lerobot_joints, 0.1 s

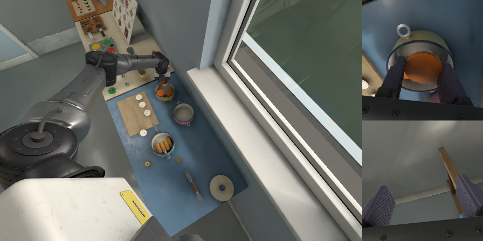R joints -36 29 -95 92 -41 -72 135, -289 -110 41, 0 0 -100, 42 91 0, 94. L joints 50 51 -82 52 84 -57 -132, 515 536 98, 0 1 -100, 73 -68 0, 50. Torso joints 555. Base. Head 46 69. Camera 199 41 878, 25 26 -93, 72 -69 0
{"right_j1.pos": -36.3, "right_j2.pos": 28.7, "right_j3.pos": -94.7, "right_j4.pos": 92.2, "right_j5.pos": -40.9, "right_j6.pos": -72.2, "right_j7.pos": 135.3, "right_grip.pos": 100, "left_j1.pos": 50.4, "left_j2.pos": 51.0, "left_j3.pos": -81.6, "left_j4.pos": 51.8, "left_j5.pos": 84.0, "left_j6.pos": -56.9, "left_j7.pos": -132.2, "left_grip.pos": 54, "t1.pos": 554.7, "forward.pos": 0.0, "left.pos": 0.0, "turn_left.pos": 0.0, "pan.pos": 46.4, "tilt.pos": 68.8}

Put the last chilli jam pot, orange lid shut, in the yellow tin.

{"right_j1.pos": -36.3, "right_j2.pos": 28.6, "right_j3.pos": -94.7, "right_j4.pos": 92.2, "right_j5.pos": -40.9, "right_j6.pos": -72.2, "right_j7.pos": 135.3, "right_grip.pos": 100, "left_j1.pos": 48.4, "left_j2.pos": 47.1, "left_j3.pos": -80.6, "left_j4.pos": 44.8, "left_j5.pos": 85.0, "left_j6.pos": -55.0, "left_j7.pos": -136.0, "left_grip.pos": 43, "t1.pos": 554.6, "forward.pos": -0.1, "left.pos": 0.0, "turn_left.pos": 0.0, "pan.pos": 46.3, "tilt.pos": 68.8}
